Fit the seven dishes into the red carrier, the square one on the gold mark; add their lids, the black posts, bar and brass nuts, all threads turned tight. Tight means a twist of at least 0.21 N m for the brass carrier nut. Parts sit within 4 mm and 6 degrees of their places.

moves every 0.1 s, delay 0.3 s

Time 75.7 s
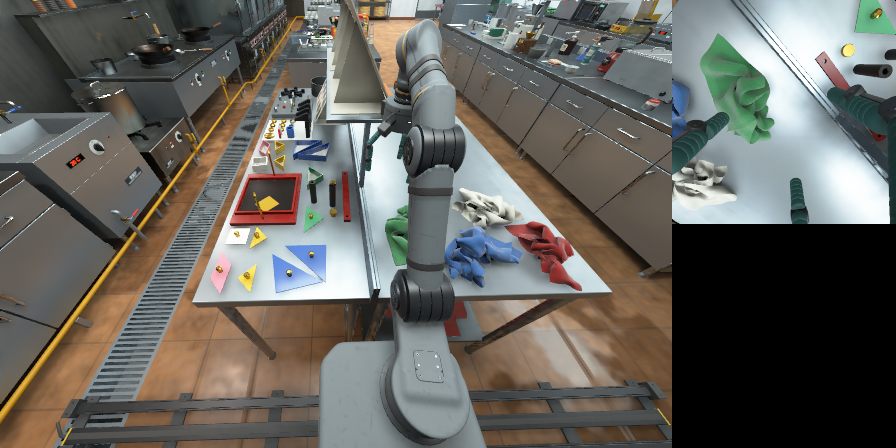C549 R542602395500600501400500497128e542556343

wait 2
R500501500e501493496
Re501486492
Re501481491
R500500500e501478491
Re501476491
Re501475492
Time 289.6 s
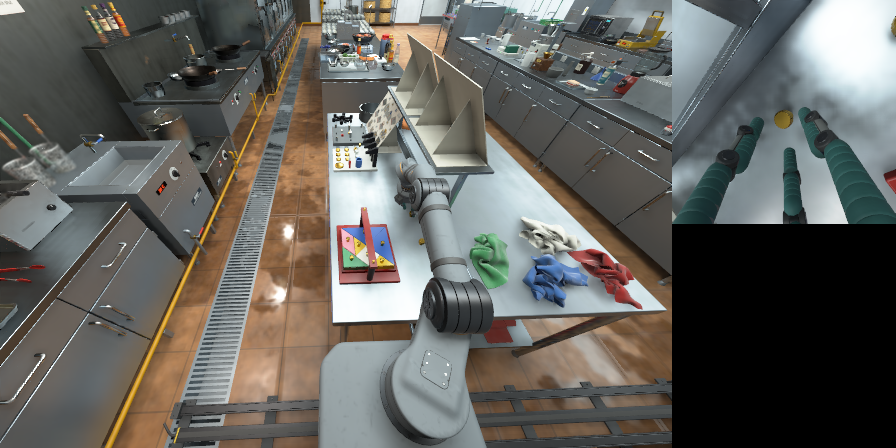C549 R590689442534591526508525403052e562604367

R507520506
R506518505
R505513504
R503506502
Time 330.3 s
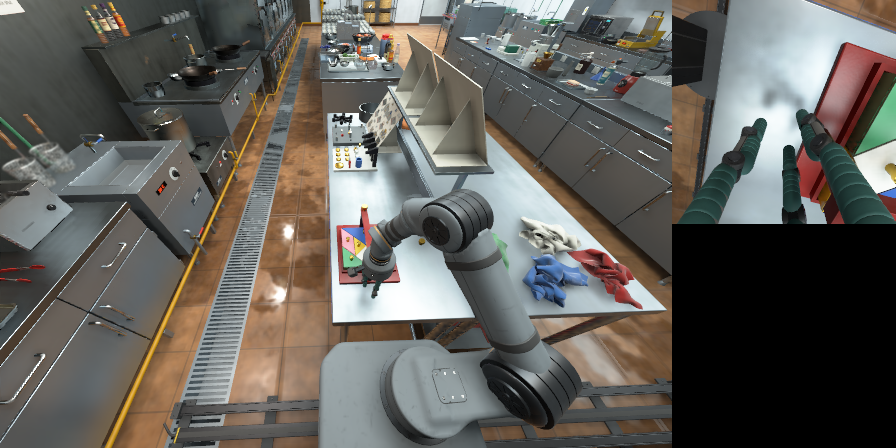C549 R532695344500600499412501547044e548574316

hold
hold
hold
R500500503
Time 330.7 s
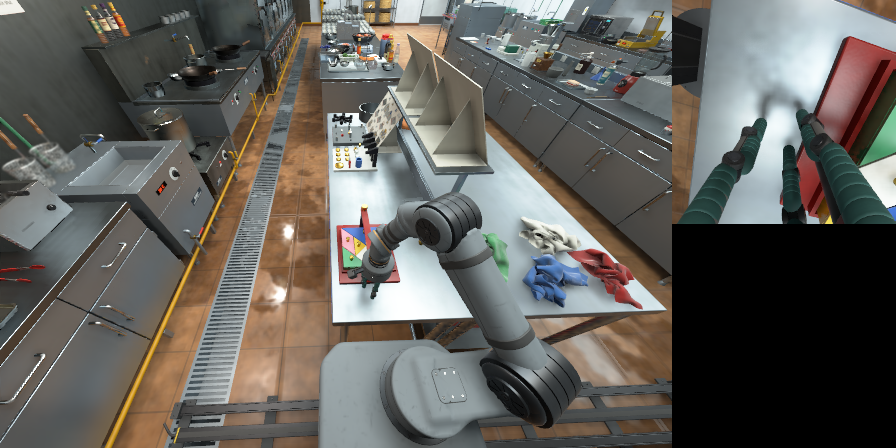C549 R532700346500600500412500547044e548577318

R500500507
R499500509
R499500512
R499500519
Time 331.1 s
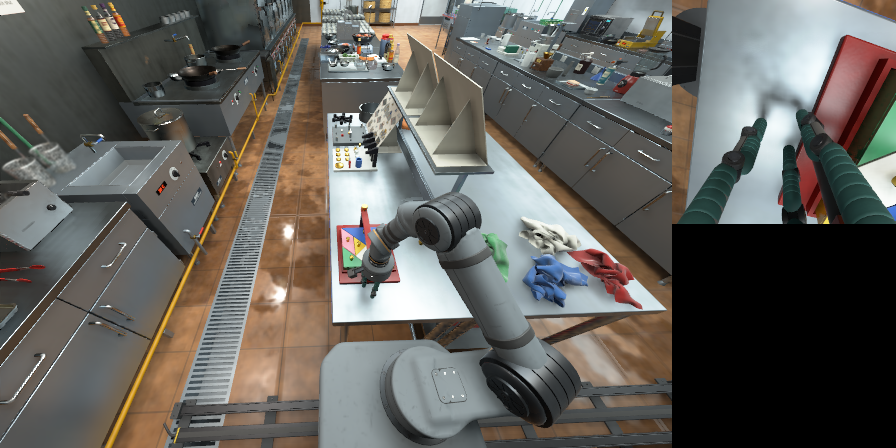C549 R532700347500600500412500547044e548577318

R498500527
R498500532
R497500534
R497500534
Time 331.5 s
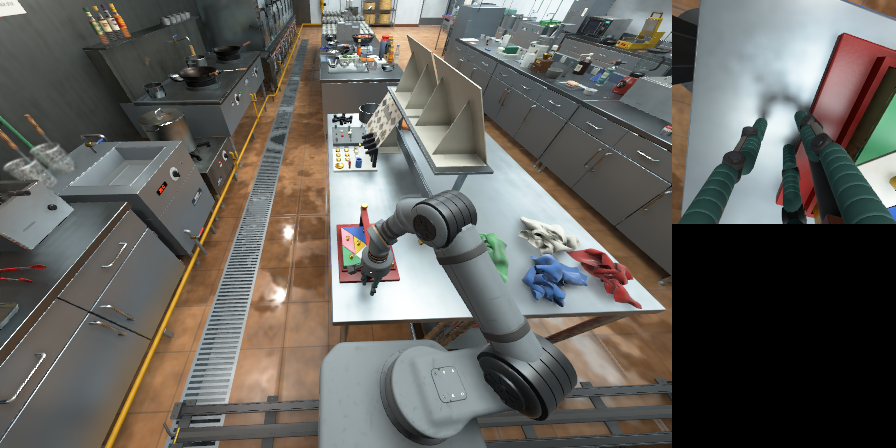C549 R532700351501600498412501547043e548579322

R497500535
R498500535e502509513
R498499535e502510512
R498499534
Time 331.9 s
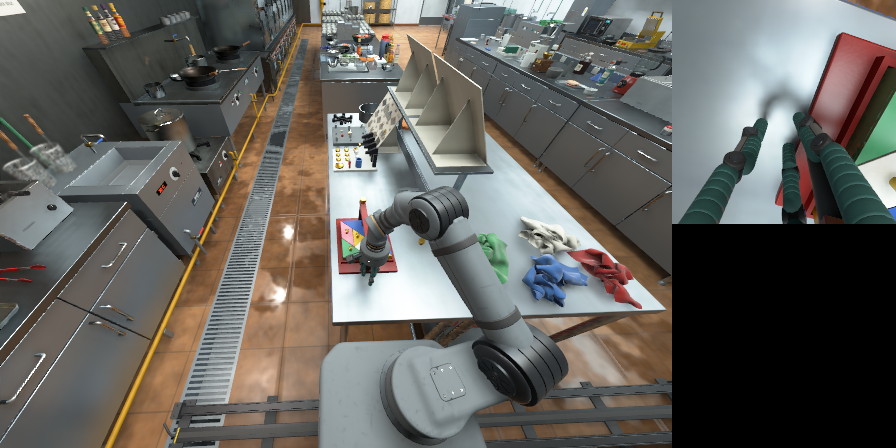C549 R531700361501600498412502548042e548581328

R498499535
R498499535
R498499534
R498499528
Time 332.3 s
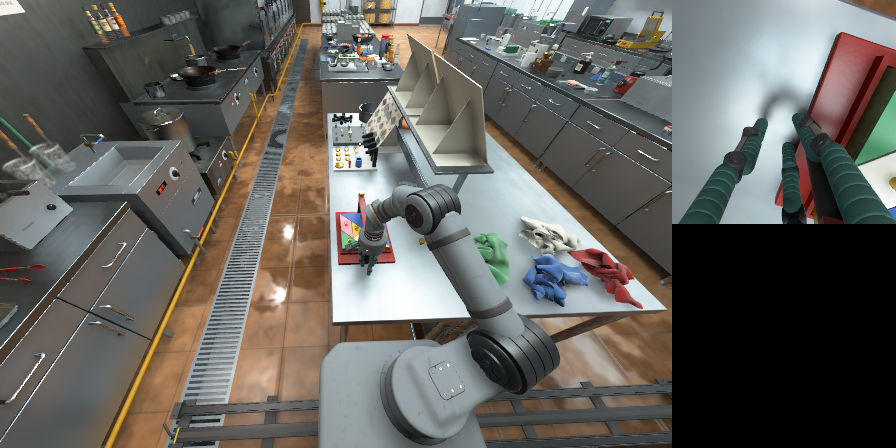C549 R531700371501600497412502548042e548585335

R499499521
R499499515
hold
hold
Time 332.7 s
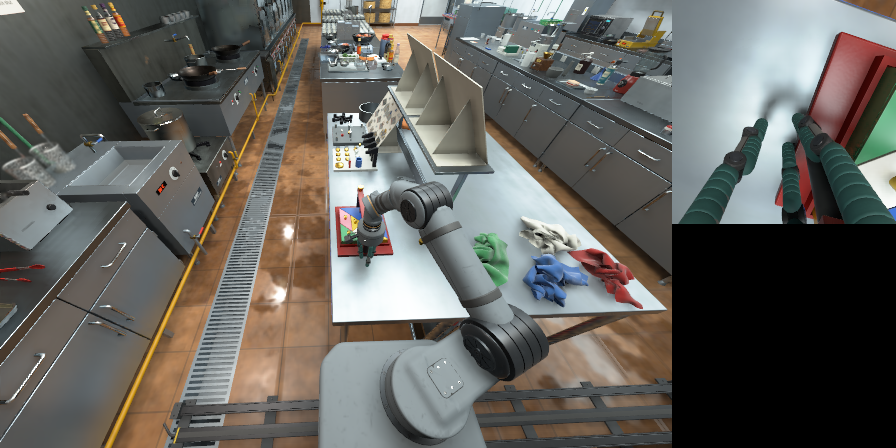C549 R531700380501600497412502548042e548588341

R500495492
R504491476503497500500
R520487463501490500500
R538485466500479500500
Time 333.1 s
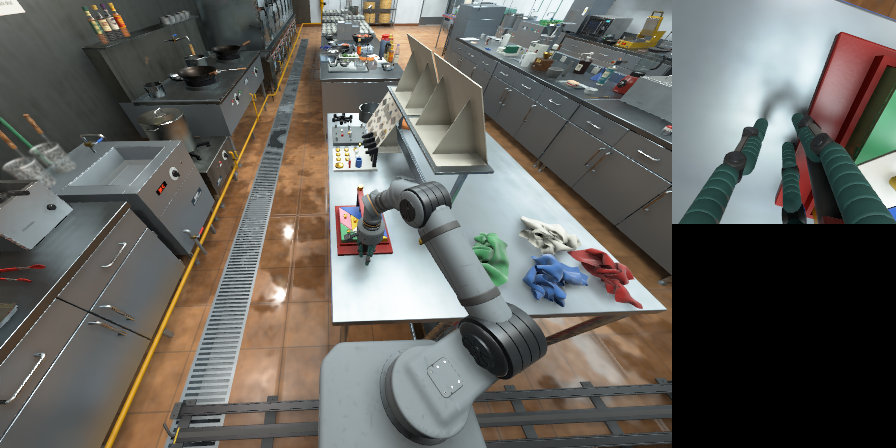C549 R531700381500600498412501547042e548589342

R554488487499465500500
R562492509499453499500
R562495525499448499500e537501511
R559496531499447499500e535508515
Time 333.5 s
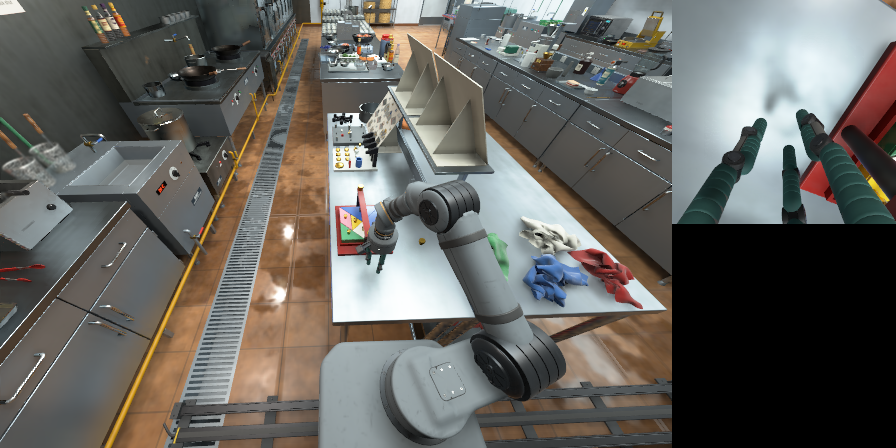C549 R541694369501600501404500526044e553579331

R557496535499447499500
R554497540499447498500
R552498544500447498500
R548498543500450498500
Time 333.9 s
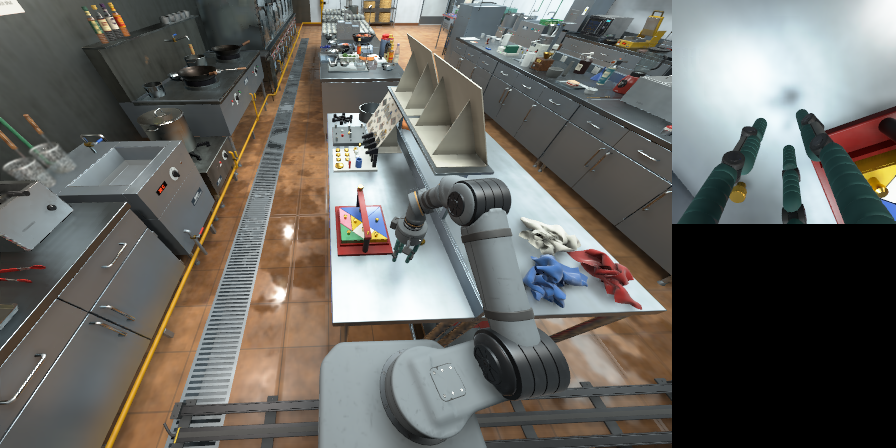C549 R568693379501600501412501453044e569579333

R540498535500464498500
R527499526501481498500
R514499514501492499500
R504499505
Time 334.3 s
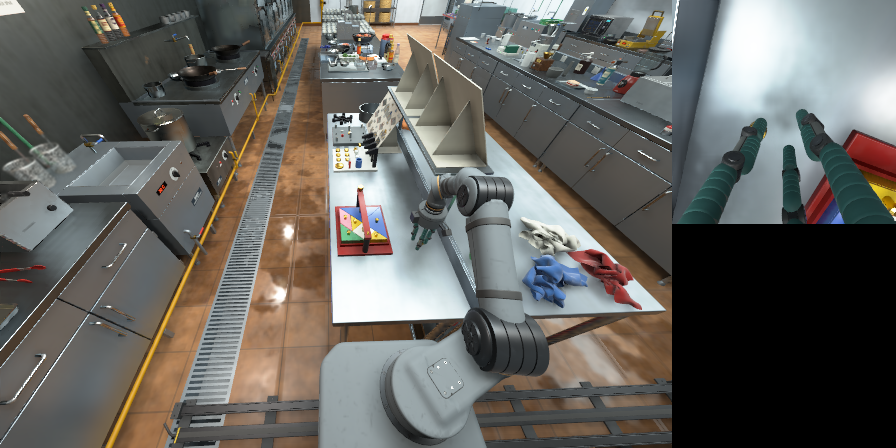C549 R589692396502600501467502406044e581586344

R500500501501500499500
R499500500
hold
R500501500
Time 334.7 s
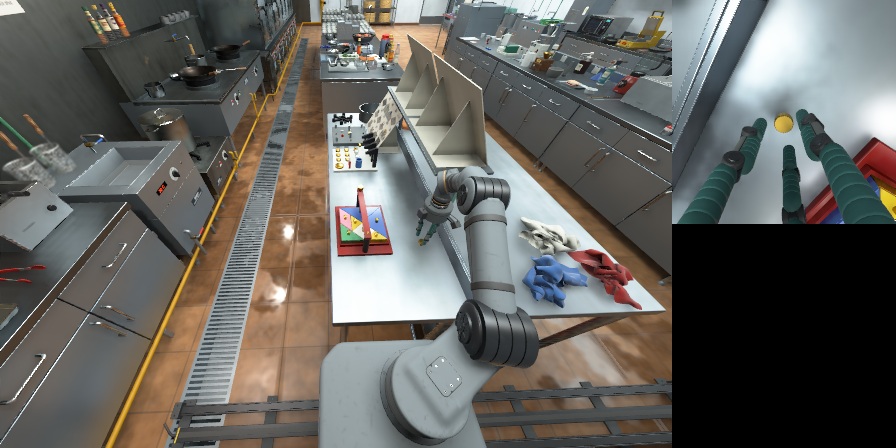C549 R595691401503600501478502402044e584590349

R501511501
R500520501
R500519501
R500512501
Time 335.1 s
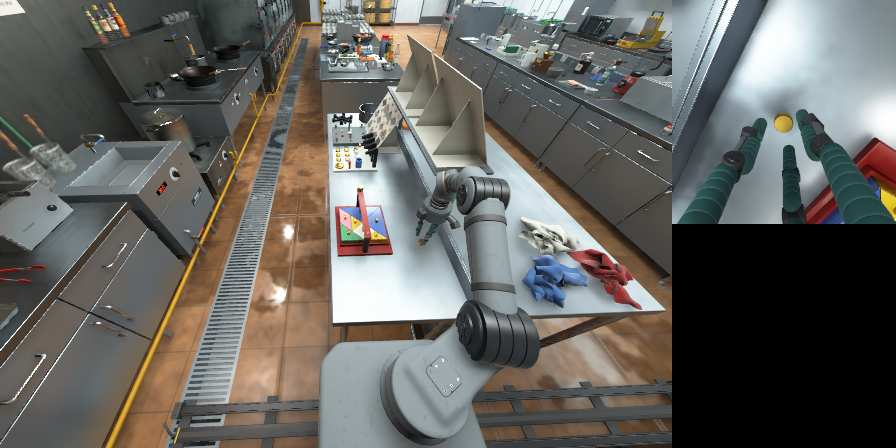C549 R595692401503600502478503403044e584590349

R500505500
R500502500
hold
hold
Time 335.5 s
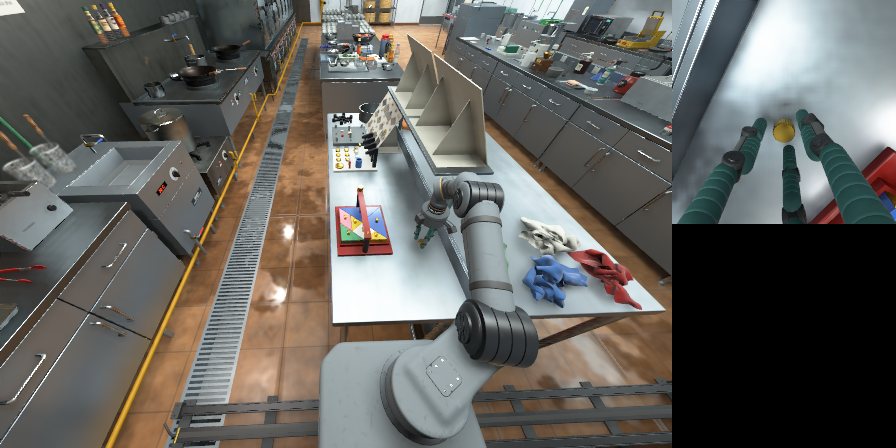C549 R595699401503600502478502403044e584594351

R500499500501500500470
hold
R500500500
hold
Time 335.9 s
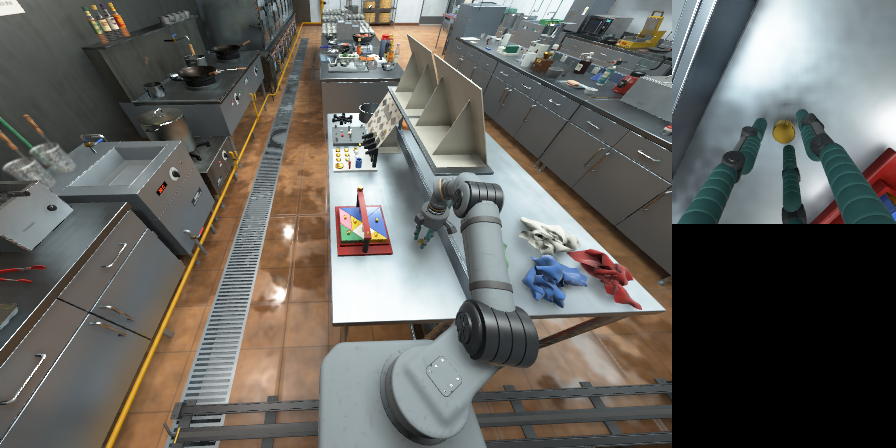C549 R595699401503600502478503403044e584595351

hold
hold
hold
hold
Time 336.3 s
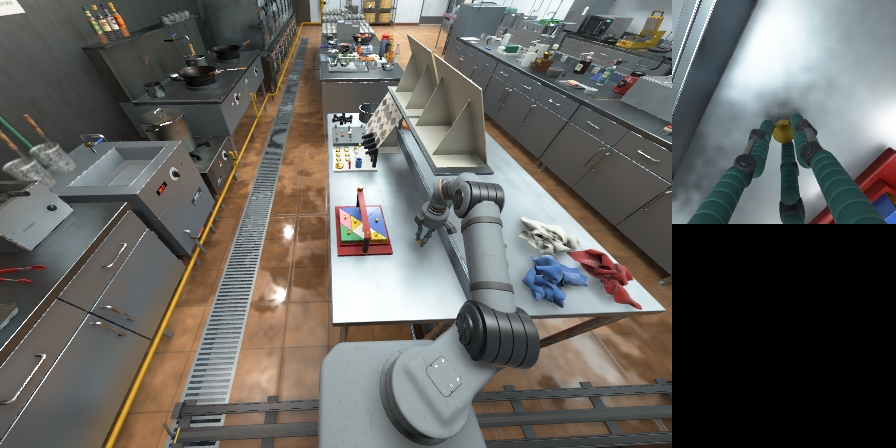C549 R595699402503600503478504403027e584594350

R499498500e500503497
R494487499500499500500e497495496
R487474498500497500500
R474462496499489500500
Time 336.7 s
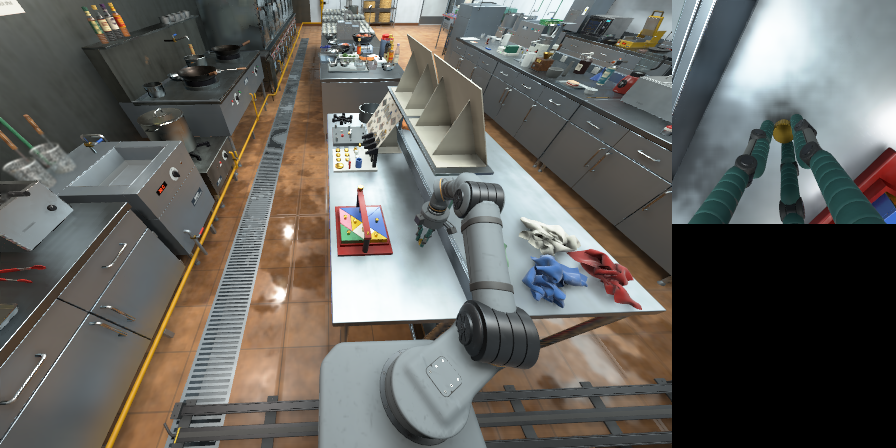C549 R595699401503600503478503403026e584594350

R462458494499480500500
R454458494499474500500
R452460492499471500500
R449463492498469501500
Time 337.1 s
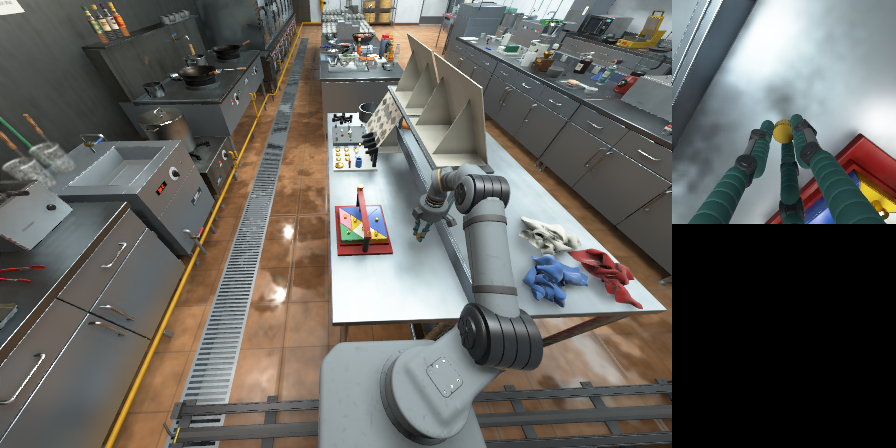C549 R587686400503600503489504401026e581587347

R447467491498468501500
R445471490499468500500
R443475489500469500500
R442480488500470500500e472491491
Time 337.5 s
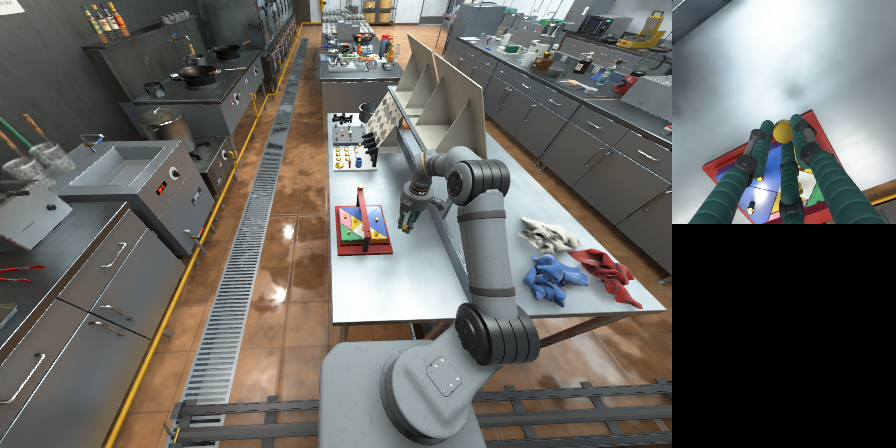C549 R566669397501600504532503405026e570573341

R444487489499473500500
R456497491500481501500
R470504494500490501500
R486504497
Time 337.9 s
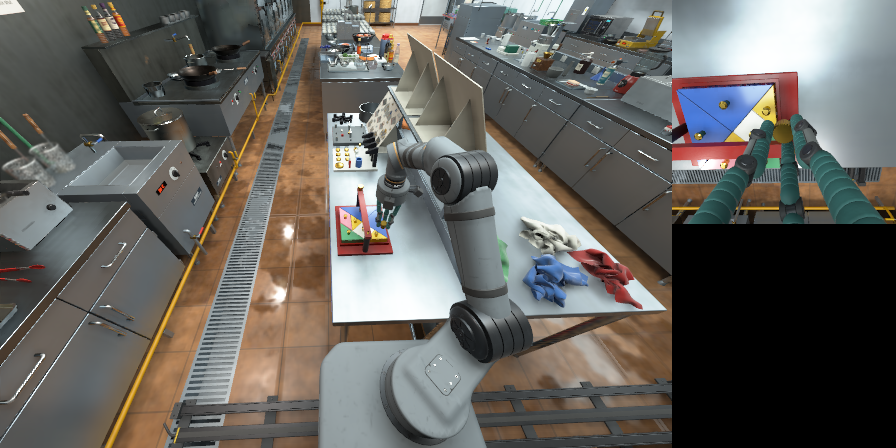C549 R542659393501600504570503429026e558566337

R496502499
hold
R500500500
hold
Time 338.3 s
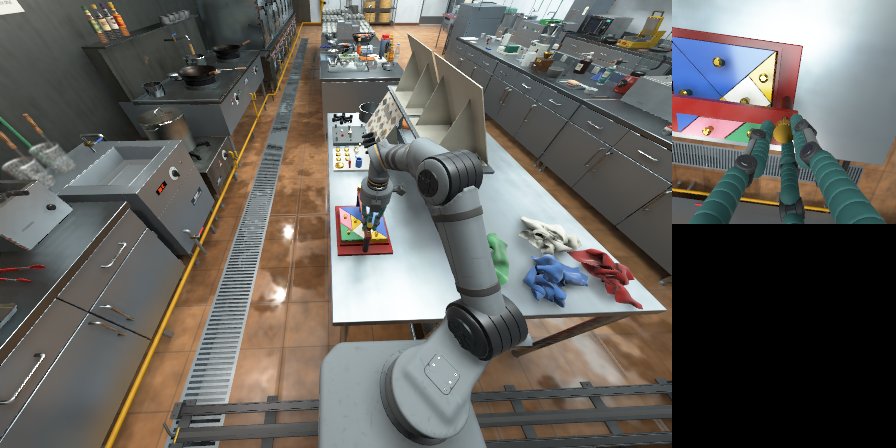C549 R531660390500600504579503439026e551566336

R500502500
R500504499501500501500
R500505499
R500504499
R500505500
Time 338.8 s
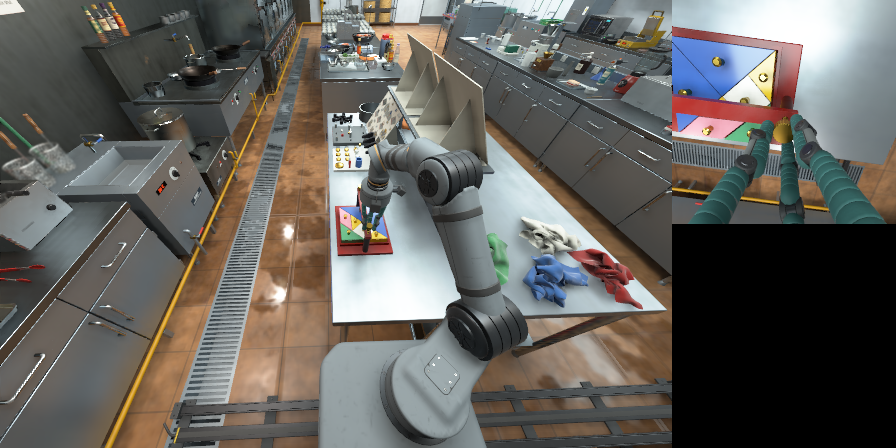C549 R531661390499600504579503439026e551566336

R500505500
R500505500
R500505500
hold
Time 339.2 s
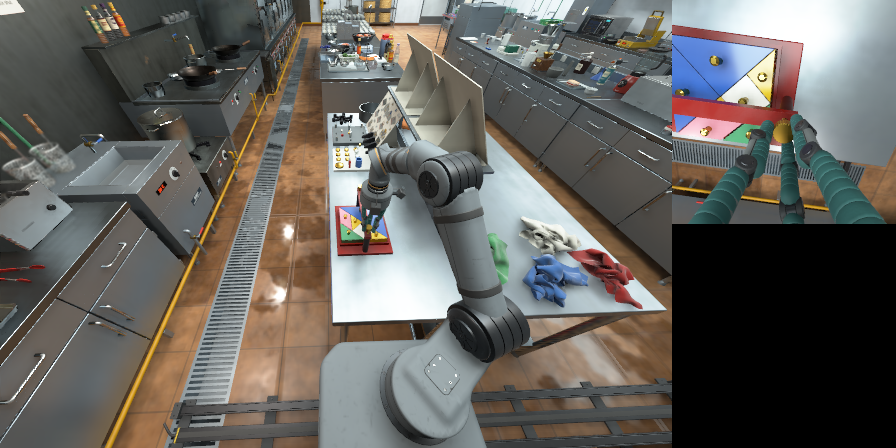C549 R530663390498600505579504439026e551567336

hold
hold
R500501500500509500507
R500500500499520500500
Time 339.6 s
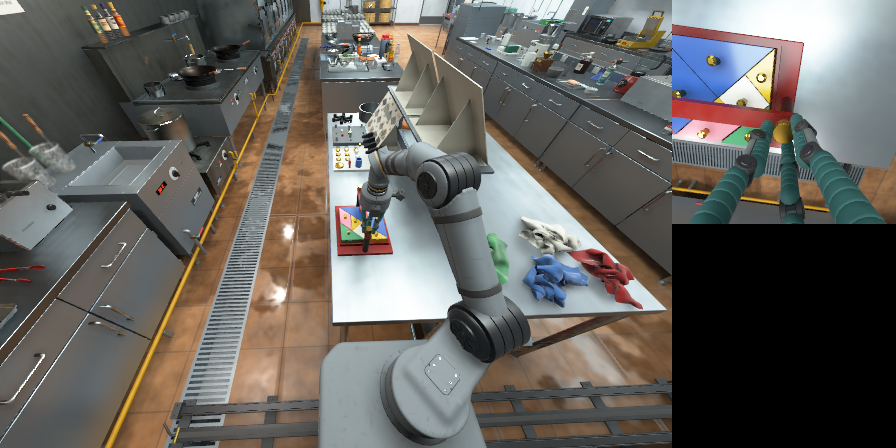C549 R530665390498600505579504439026e551568336

R500500500498536500500
R500500500497550500500
R500500500498557501500e499506505
R500500500499557501500
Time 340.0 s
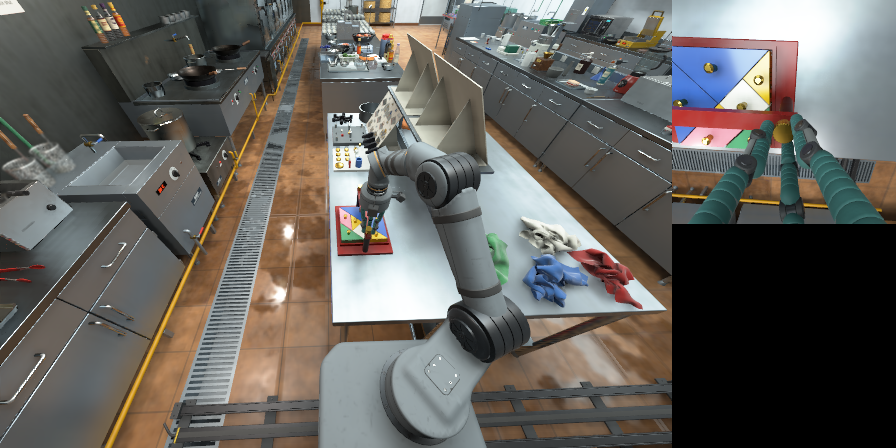C549 R530665390499600505570504429027e550568337

R500500500500558501500
R500500500500558501500
R500500500500558501500
R500500500500558501500e502506500
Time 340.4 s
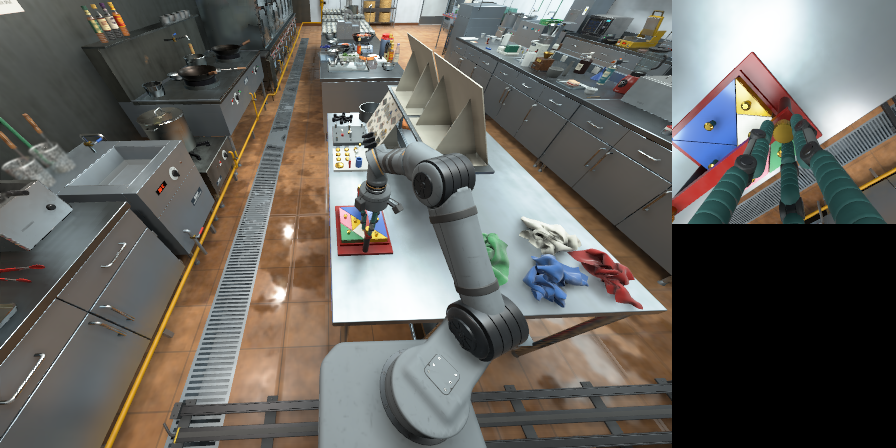C549 R530665390500600502498502400027e550569338

R500500500500558501500
R500500500500558501500
R500500500500558501500
R500500500500558501500
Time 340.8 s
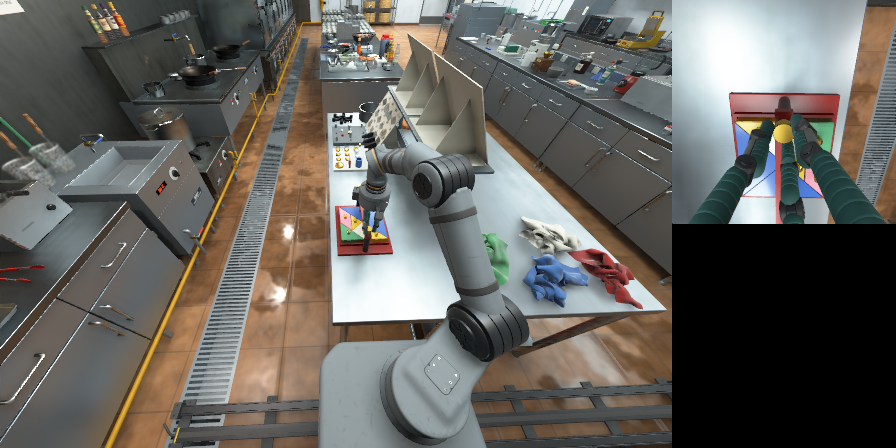C549 R530665390500600501423501437027e550570338

R500500500500557500500
R500500500500558500500e501504498
R500500500500558500500
R500500500501558500500
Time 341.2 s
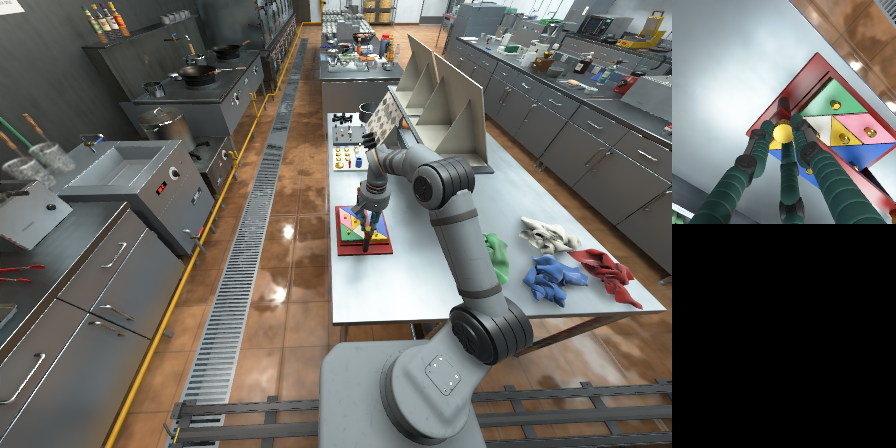C549 R530665390500600501401499517027e551571338

R500500500500559500500
R500500500500558500500e501505499
R500500500500558500500
R500500500501558500500
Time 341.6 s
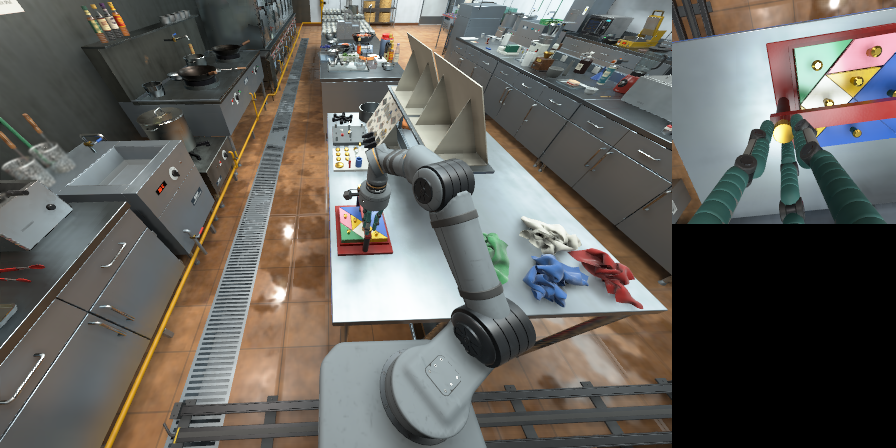C549 R530664390500600501449499586026e551572338

R500500500500558500500
R500500500500556500500
R500500500500547500500e501505498
R500500500500534500500
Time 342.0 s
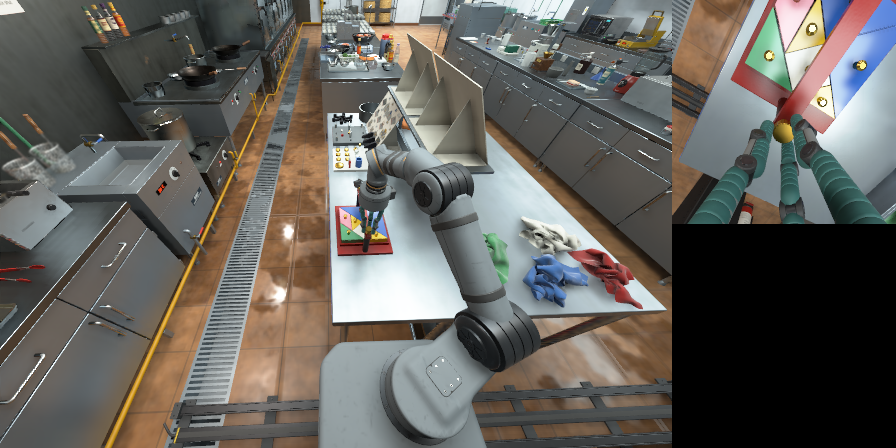C549 R530665390500600501533499594026e551574337

R500500500500519500500
hold
R500500500500501500500
hold
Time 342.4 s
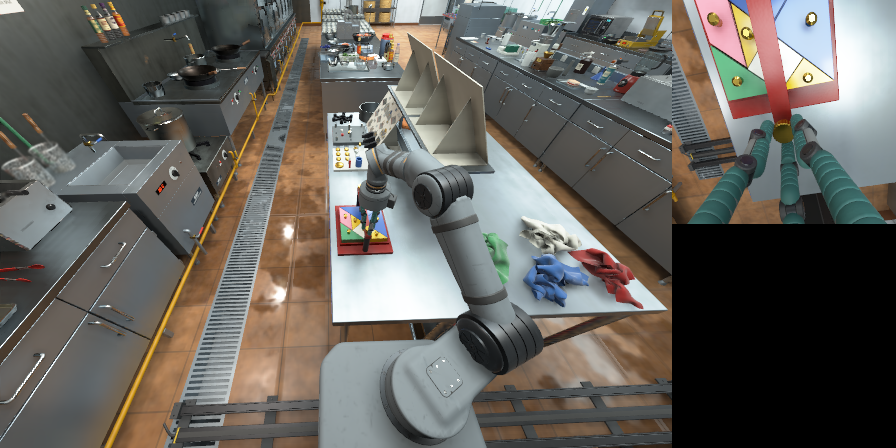C549 R530664390500600501586499552026e551575337

hold
R500500500500492500510
R500501500500480500508
R500501500500464500500
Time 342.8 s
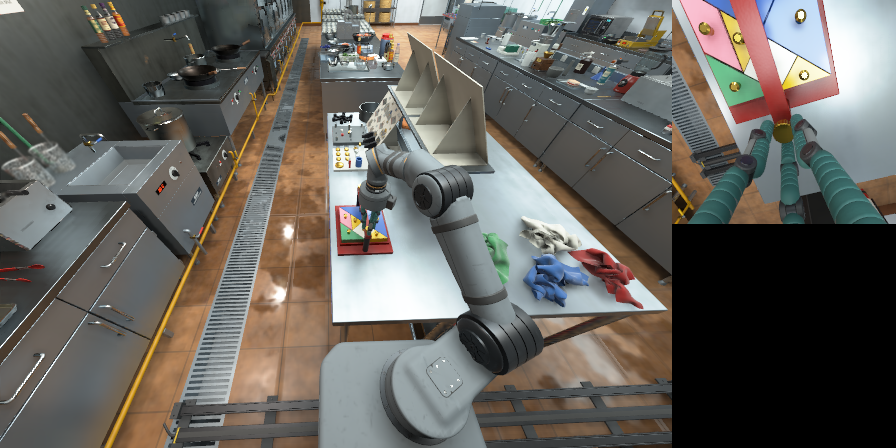C549 R530664390500600501588499547026e551575337

R500501500500451500500
R500501500500445500500
R500502500500444500500
R500502500500444500500e500501501
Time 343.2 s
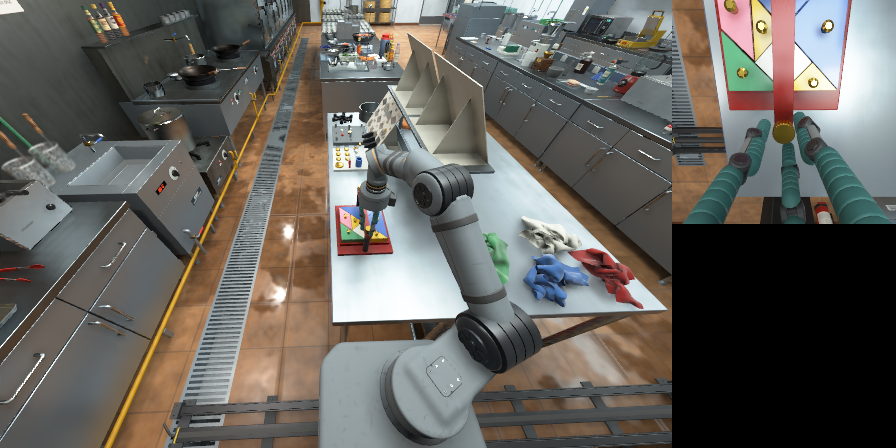C549 R530665390500600501564499577035e551574337

R500502500500444500500
R500501500500443500500
R500500500500444500500
R500500500500444500500
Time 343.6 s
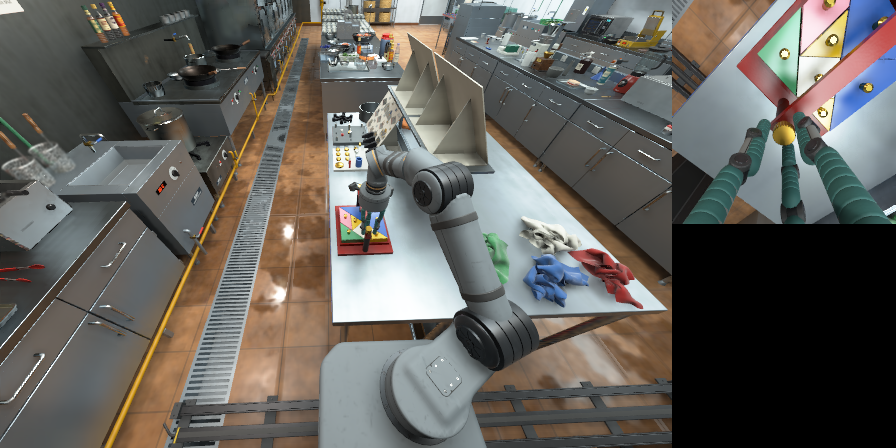C549 R530666390500600501486499599035e551574337

R500500500500444500500
R500500500500444500500
R500500500500443499500e499500500
R500500500500443499500
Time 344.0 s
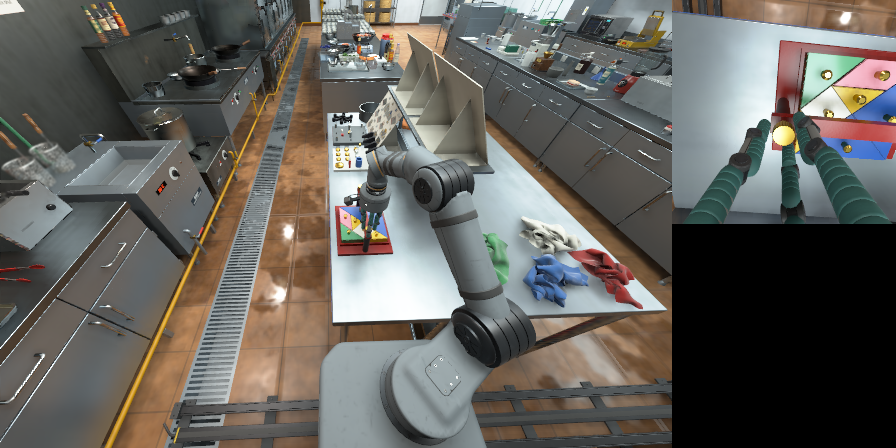C549 R530666390500600501417499556035e551572338

R500500500500444500500
R500500500500444500500
R500500500500444499500
R500500500500444499500
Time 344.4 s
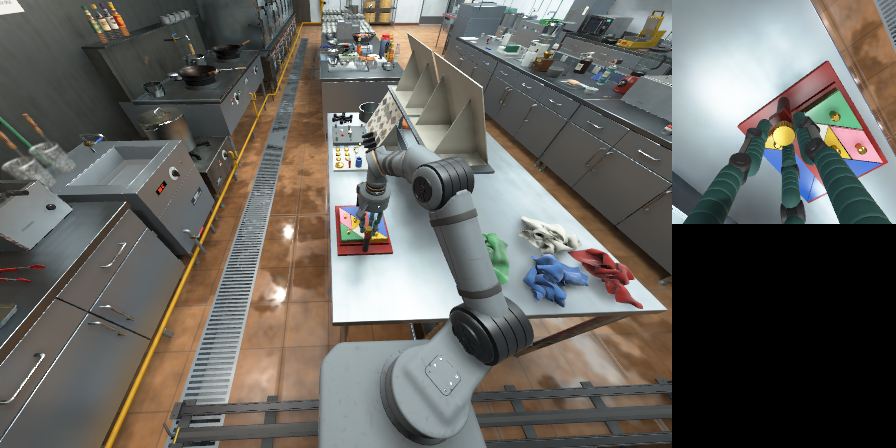C549 R530666390500600502403500475035e550571338

R500500500499443499500e499500501
R500500500499443499500
R500500500500444500500
R500500500500444500500
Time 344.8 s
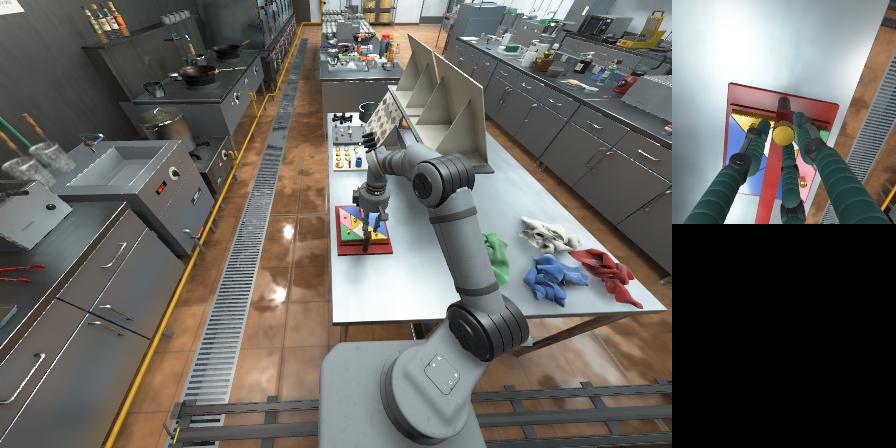C549 R530666390500600502454502411035e550570338

R500500500500444500500
R500500500500444500500e500500501
R500500500500445499500
R500500500500454499500
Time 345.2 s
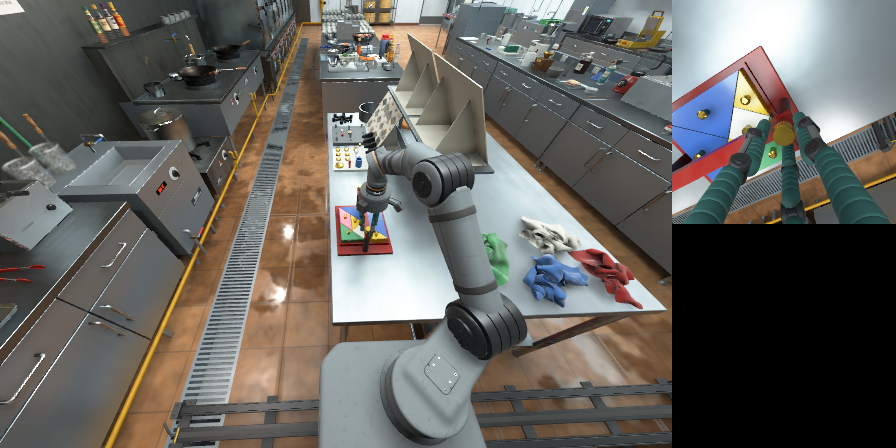C549 R530666390500600501536501407035e550569339

R500500500500467500500
R500500500500482500500
R500500500500494500500
hold
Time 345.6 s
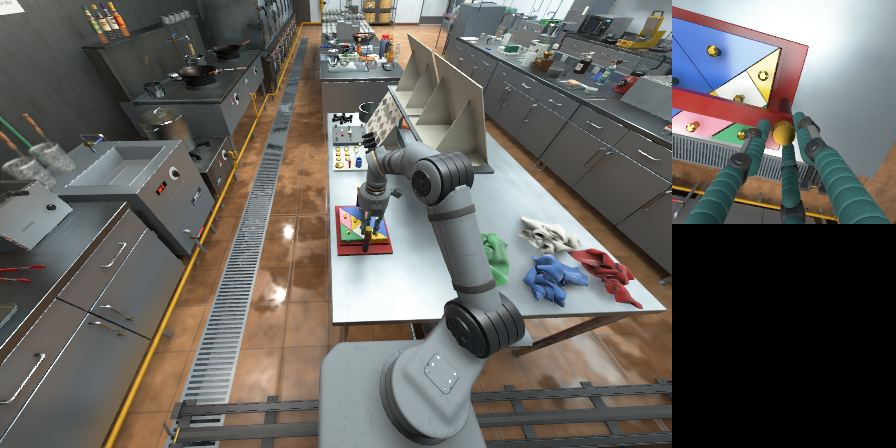C549 R530666390500600501589501455035e549569339

hold
R500500500500509500487
R500500500500520500500
R500500500500536500500e501504499
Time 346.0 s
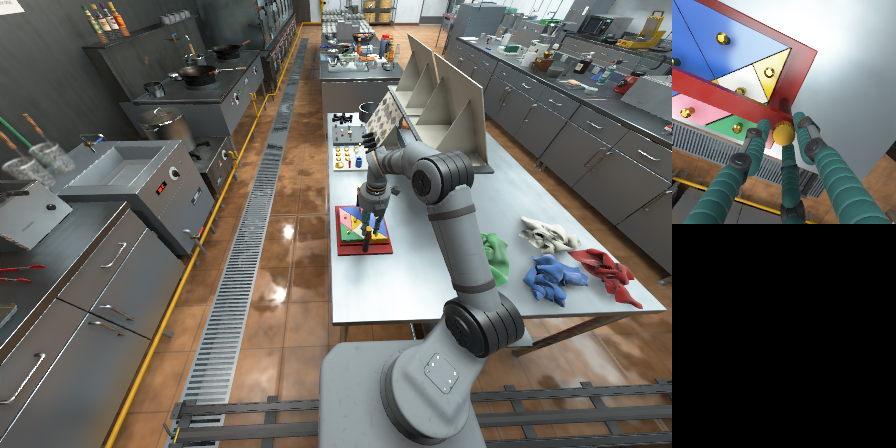C549 R530666390500600501593501464035e549568339

R500500500500550500500
R500500500500556500500
R500500500500558500492
R500500500500559500500
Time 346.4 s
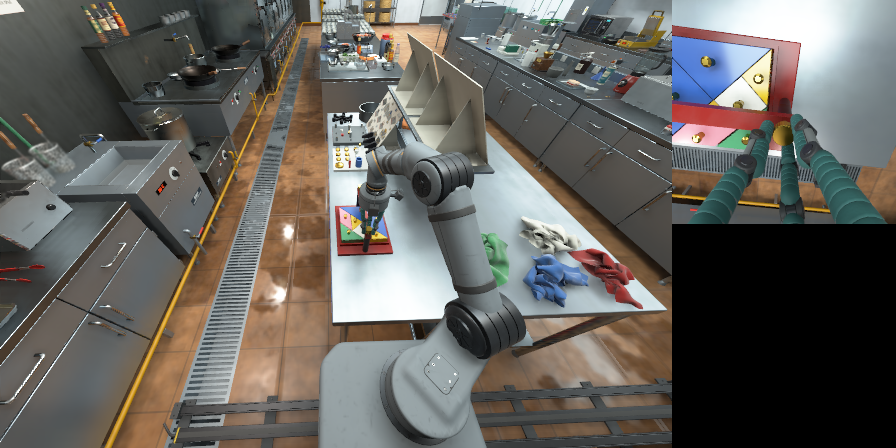C549 R530666390500600501572501431027e549569339

R500500500500558501500
R500500500500558501504e503504498
R500500500500558500500
R500500500501558500500
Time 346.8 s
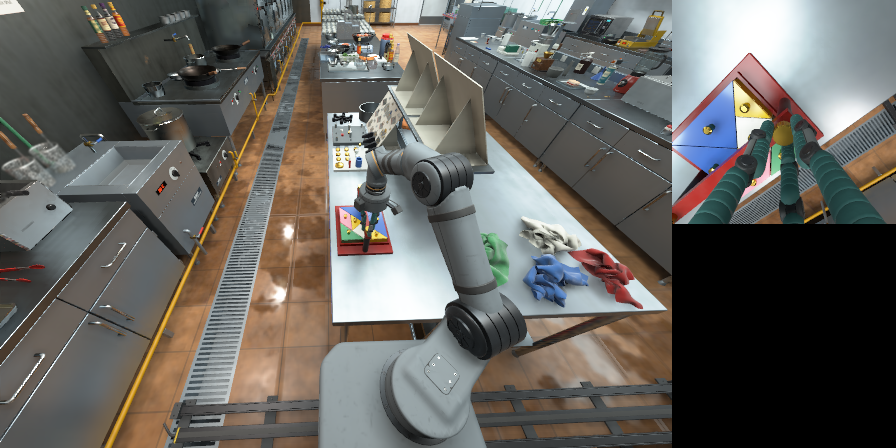C549 R530666390500600501495501400026e549569339

R500500500501558501500
R500500500500558501500
R500500500500558500500e501505499
R500500500500558500500
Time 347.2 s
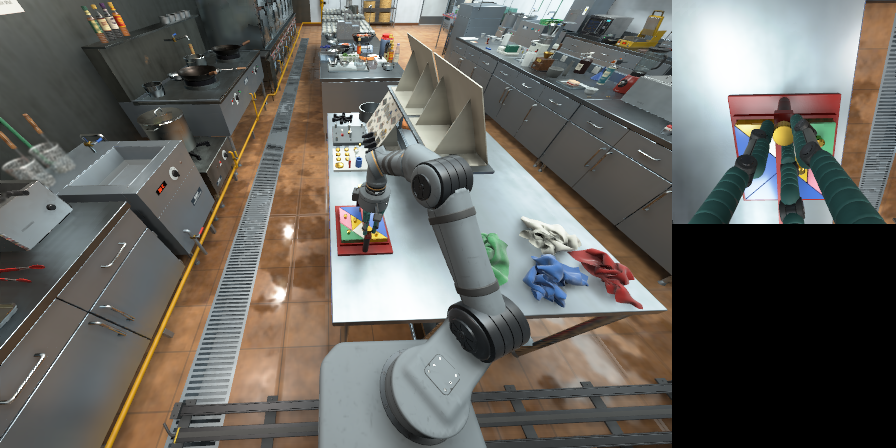C549 R530666390500600501421501439026e550571339

R500500500501558501500
R500500500501557500500
R500500500500558500500
R500500500500558501500
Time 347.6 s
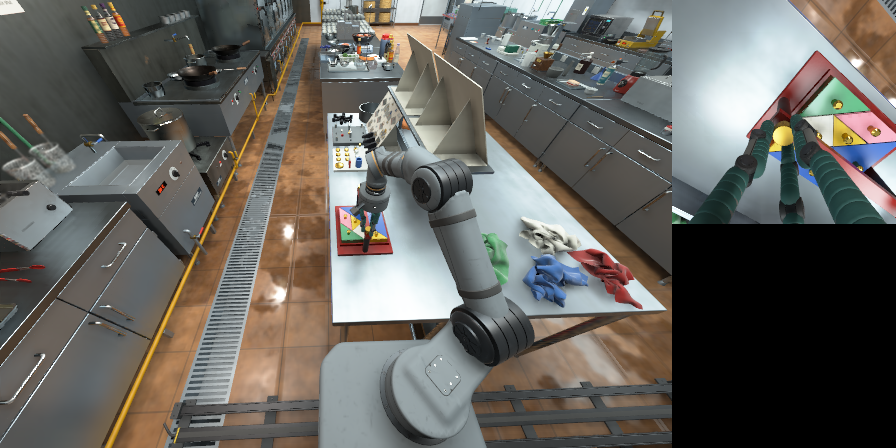C549 R530666390500600501402500521026e550572339

R500500500501558500500e502506496
R500500500500558500500
R500500500500558501500
R500500500500558500500
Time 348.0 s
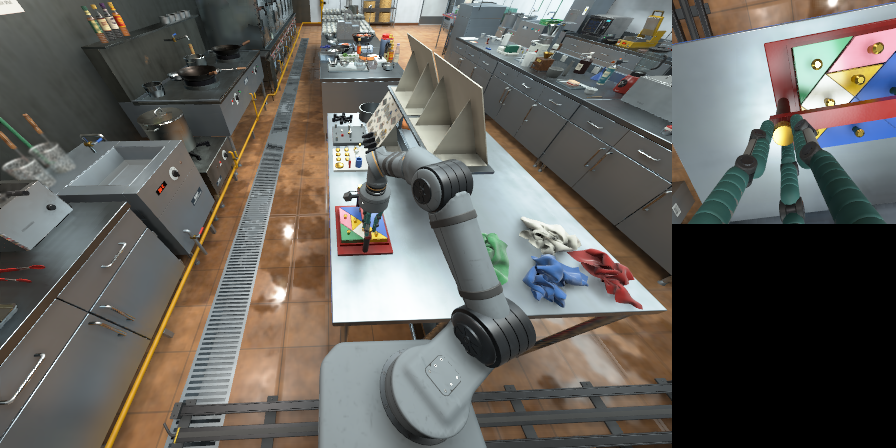C549 R530666390500600501452499588026e550573338

R500500500500558500500
R500500500501558500500
R500500500501556500500
R500500500500546500500e501505498
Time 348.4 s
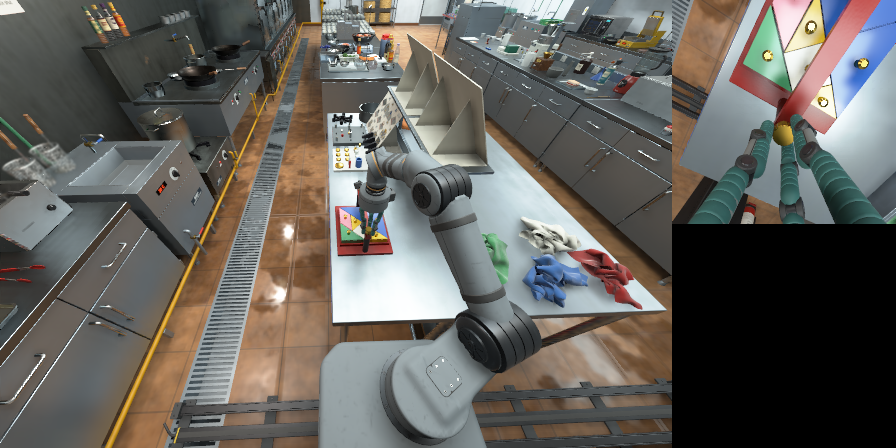C549 R530667390500600501535499594026e551575338

R500500500500535500500
R500500500500519500500
hold
R500500500500501500500
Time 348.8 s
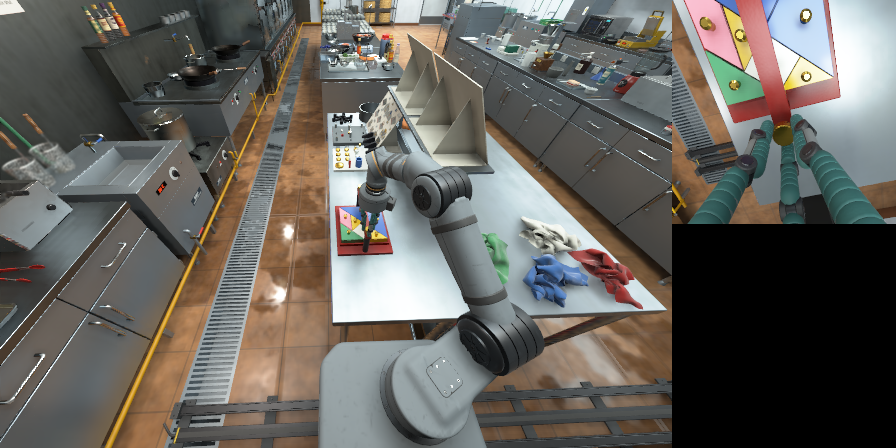C549 R530666390500600501589499545026e551576337

hold
hold
R500500500500491500510
R500500500500480500508
R500500500500464500500
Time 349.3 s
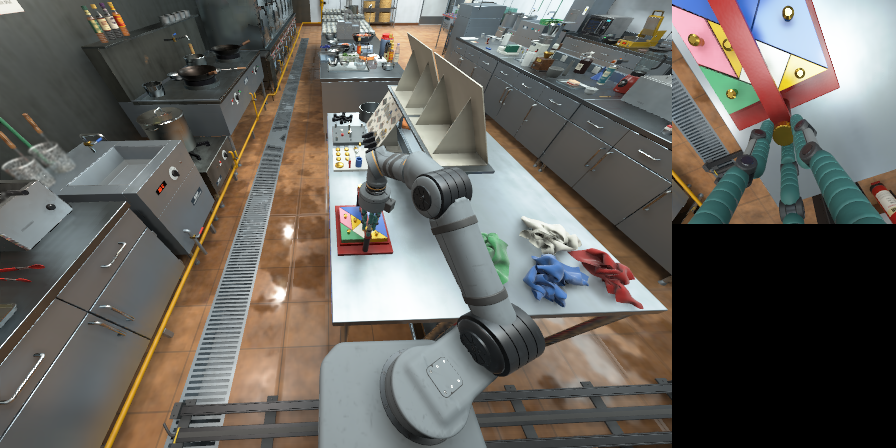C549 R530666390500600501594499535026e551576337

R500500500500450500500
R499500500500443500500
R500500500500442500500
R500500501500442500500e500498501
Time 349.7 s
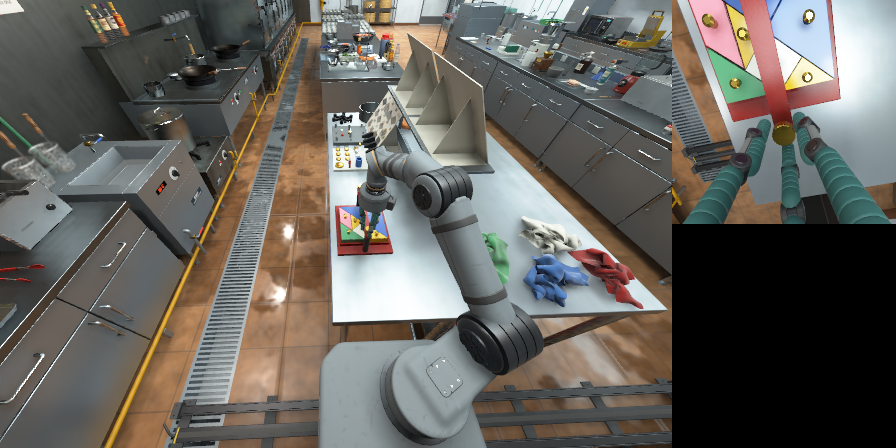C549 R530666390500600501579499561034e551575337

R500500500500442500500
R500500500500442499500
R500500500500442499500
R500500500500442500500e500498501
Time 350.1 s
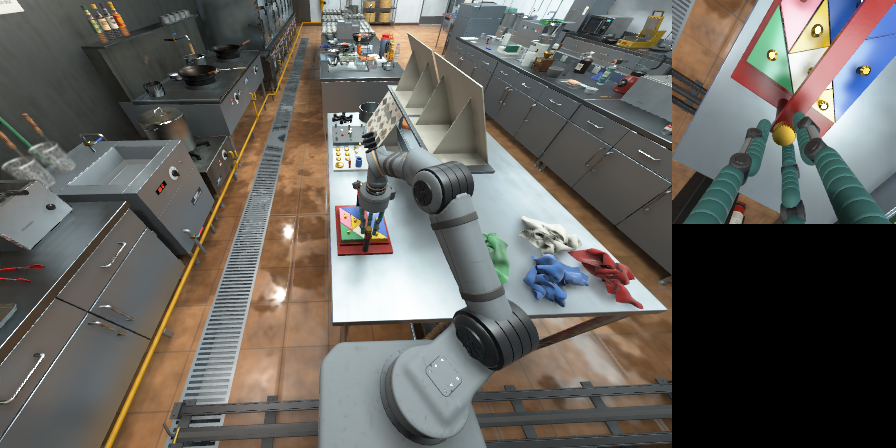C549 R530666390500600501506499600034e551574338

R500500500500442500500
R501499500500442500500
R500500500500442500500
R500500500499442499500e499500501
